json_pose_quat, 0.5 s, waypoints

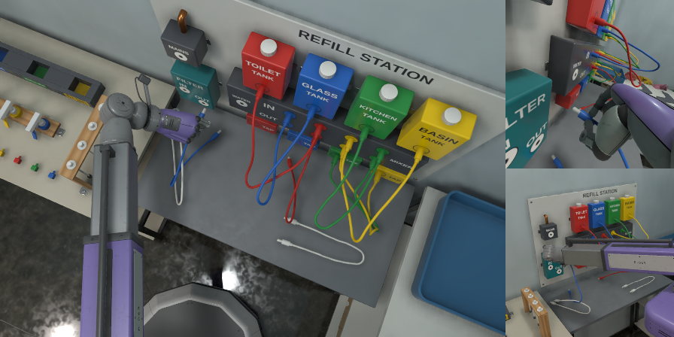R 738 61 965, 37 -26 -89, -16 -96 21, 0, tips 18 37 105, 19 58 104, 7 32 70, -8 28 64, -17 31 56. Base. Camera 377 -174 2017, 25 6 -97, 23 -97 -1
{"arm": {"position": [0.738, 0.061, 0.965], "rotation": [0.120, 0.971, -0.056, 0.197], "gripper": 0.000, "thumb": [0.018, 0.037, 0.105], "index": [0.019, 0.058, 0.104], "middle": [0.007, 0.032, 0.070], "ring": [-0.008, 0.028, 0.064], "little": [-0.017, 0.031, 0.056]}, "base": [0.000, 0.000, 0.000]}

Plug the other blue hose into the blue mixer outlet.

{"arm": {"position": [0.729, 0.038, 1.069], "rotation": [0.265, 0.949, -0.045, 0.167], "thumb": [0.022, 0.063, 0.081], "index": [0.025, 0.035, 0.084], "middle": [0.007, 0.032, 0.071], "ring": [-0.008, 0.029, 0.064], "little": [-0.016, 0.031, 0.057]}}
